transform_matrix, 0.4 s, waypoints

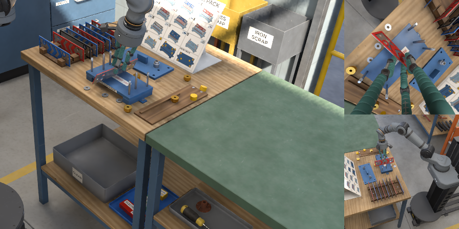R 496 -338 943, 0 31 -95, -1 95 31, 30. Base. Camera -554 -1477 1812, 64 52 -57, 68 -73 10
matrix: -1.000 -0.006 -0.005 0.496 -0.007 0.951 0.308 -0.338 0.003 0.308 -0.951 0.943; gripper: 0.030
base: 0.000 0.000 0.000

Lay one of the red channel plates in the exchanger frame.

matrix: -1.000 -0.006 -0.005 0.496 -0.006 0.988 0.155 -0.334 0.004 0.155 -0.988 0.925
